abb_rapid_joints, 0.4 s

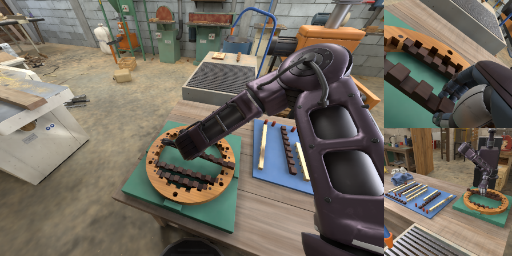R joints 114 11 -128 122 60 -73 144, 451 -1 97, 6 10 -99, 92 -39 2, 16, tips 13 25 105, 20 53 105, 5 54 105, -8 35 47, -18 35 43. Torso joints 592. Base. Camera 133 0 536, 71 1 -70, 2 -100 0
MoveAbsJ [114.4,10.5,-127.6,122.3,60.0,-73.4,144.2], vmax, fine, tool0;
g_MoveTo 15.8;
Set_thumb [12.8,25.2,104.6];
Set_index [20.0,53.5,105.2];
Set_middle [4.9,53.7,105.3];
Set_ring [-8.1,35.4,47.3];
Set_little [-18.3,34.8,43.0];
Set_torso [591.9];
Set_base [0.0,0.0,0.0];

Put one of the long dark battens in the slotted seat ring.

MoveAbsJ [113.6,3.4,-126.5,122.7,59.4,-73.2,147.0], vmax, fine, tool0;
g_MoveTo 1.3;
Set_thumb [13.8,35.1,102.3];
Set_index [19.4,48.4,104.4];
Set_middle [4.7,48.9,103.5];
Set_ring [-8.2,34.7,47.9];
Set_little [-18.0,34.8,42.9];
Set_base [-0.1,-0.1,0.0];
